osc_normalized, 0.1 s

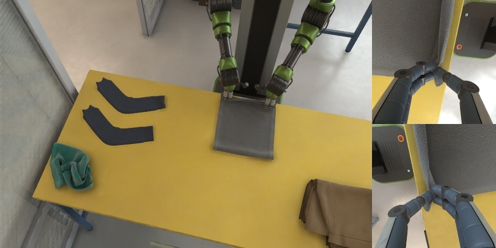R 363 -100 842, 8 0 -100, 100 0 8, 0, tips 0 -10 144, 12 4 146, -12 4 146. L 363 98 842, 7 0 -100, -100 0 -7, 0, tips 0 9 145, 12 -5 146, -12 -5 146. Base. Camera 1325 -36 2328, -45 -14 -88, -23 97 -3

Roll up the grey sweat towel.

[0.018, 0.001, -0.014, -0.001, 0.070, -0.001, 1.00, 0.000, 0.000, 0.000, 0.000, 0.000, 0.000, 0.000, 0.000, 0.000, 0.022, 0.000, -0.016, 0.004, 0.066, 0.000, 1.00, 0.000, 0.000, 0.000, 0.000, 0.000, 0.000, 0.000, 0.000, 0.000, 0.000, 0.000, 0.000]
